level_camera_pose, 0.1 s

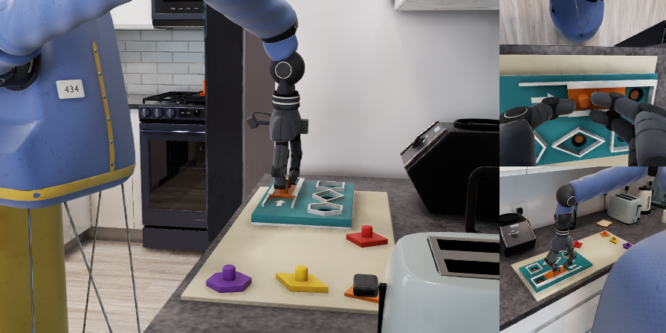R 79 314 1383, 0 99 11, 24 -11 96, 22, tips 0 -23 159, 15 22 160, -15 21 160. Camera 370, 0 19 98, 100 0 0
R520579596500599511524489596022t500500500i500500500m500500500

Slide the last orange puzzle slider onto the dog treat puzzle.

R521575588500599510525490596022t500499500
